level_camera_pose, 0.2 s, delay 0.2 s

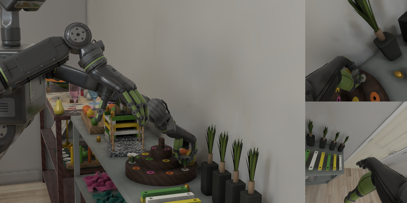R -76 262 1104, 0 100 0, 97 0 -24, 96, tips 15 -12 123, 21 106 124, 4 106 125, -13 107 122, -28 104 102. L 116 507 1525, 4 99 15, -93 8 -35, 8, tips 14 -33 124, 23 -56 125, 6 -57 124, -10 -43 56, -22 -42 51. Base. Camera 580, 0 19 98, 100 -1 0
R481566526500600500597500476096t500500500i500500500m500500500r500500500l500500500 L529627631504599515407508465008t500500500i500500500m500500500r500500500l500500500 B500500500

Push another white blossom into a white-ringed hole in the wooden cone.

L529630631503599515407508465000t501488497i499505498m500508496l501500500
